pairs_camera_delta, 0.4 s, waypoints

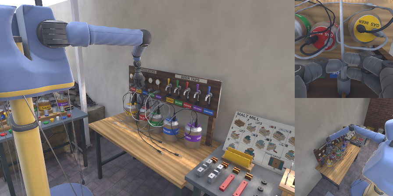R -73 -90 1855, 9 92 37, -66 -23 71, 4, tips 0 -15 159, 15 8 160, -15 16 161. Base. Camera 845, 2 -95 -31

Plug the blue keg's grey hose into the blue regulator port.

position x=+2 y=+0 z=+1 rotation rx=+0.0 ry=+0.1 rz=+0.0 grip=+21 thumb thumb_x=+0 thumb_y=-11 thumb_z=+1 index index_x=+0 index_y=+16 index_z=+0 middle middle_x=+0 middle_y=+6 middle_z=-1 | base forward=+0 left=+0 turn_left=+0.0
